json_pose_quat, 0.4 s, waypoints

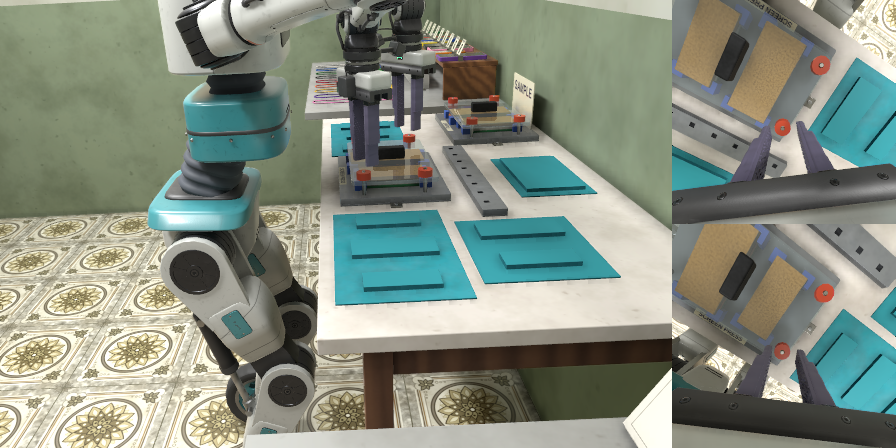R 291 -107 92, 1 -1 -100, 45 -89 1, 39. L 402 146 91, 0 0 -100, -63 78 0, 42. Base. Camera 247 -1225 437, -2 92 -40, 100 0 -5
{"right": {"position": [0.291, -0.107, 0.092], "rotation": [0.004, 0.972, 0.233, 0.002], "gripper": 0.039}, "left": {"position": [0.402, 0.146, 0.091], "rotation": [0.000, -0.335, 0.942, 0.002], "gripper": 0.042}, "base": [0.000, 0.000, 0.000]}

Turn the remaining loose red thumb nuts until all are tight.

{"right": {"position": [0.286, -0.106, 0.062], "rotation": [0.001, 0.964, 0.265, -0.004]}, "left": {"position": [0.406, 0.146, 0.061], "rotation": [0.003, -0.366, 0.931, -0.003]}}
